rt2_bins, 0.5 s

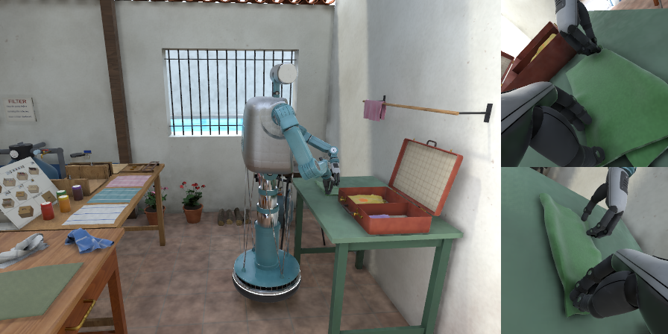R 370 -60 20, 0 0 -100, 77 64 0, 0, tips 16 48 123, 25 51 125, 6 47 124. L 476 115 20, -1 0 -100, 0 100 0, 36, tips 15 -21 124, 21 -72 125, 4 -72 126. Base. Camera -273 -1755 682, 9 96 -27, 100 -9 0

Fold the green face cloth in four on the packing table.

0 128 128 128 128 128 128 255 128 128 128 128 128 128 128 128 128 128 128 126 128 128 128 159 128 128 128 128 128 128 128 128 128 128 128 128
